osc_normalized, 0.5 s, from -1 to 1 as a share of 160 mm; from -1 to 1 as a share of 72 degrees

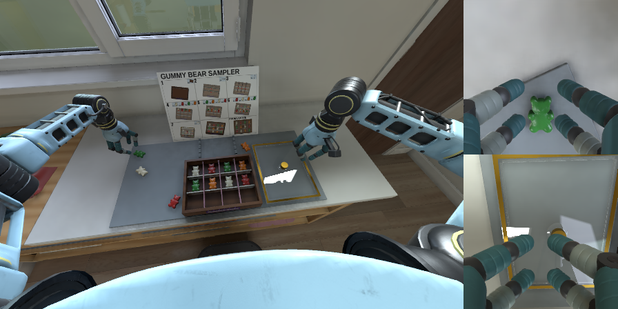R 395 -294 159, 0 0 -100, 0 100 0, 11, tips 19 -13 131, 19 14 131, -19 14 131, -19 -14 131. L 581 394 54, 2 3 -100, 90 -43 0, 28, tips 19 22 131, 19 -22 131, -19 -22 131, -19 21 131. Base. Camera 125 -8 593, 56 -6 -83, -11 -99 0

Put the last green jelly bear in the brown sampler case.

[0.000, 0.000, 0.000, 0.000, 0.000, 0.000, 0.80, 0.000, 0.000, 0.000, 0.000, 0.000, 0.000, 0.000, 0.000, 0.000, 0.000, 0.000, 0.000, -0.004, -0.010, -0.166, 0.000, 0.001, 0.007, 0.61, 0.000, -0.031, 0.000, 0.000, 0.038, 0.000, 0.000, 0.032, 0.000, 0.000, -0.029, -0.003, 0.000, 0.000, 0.000]
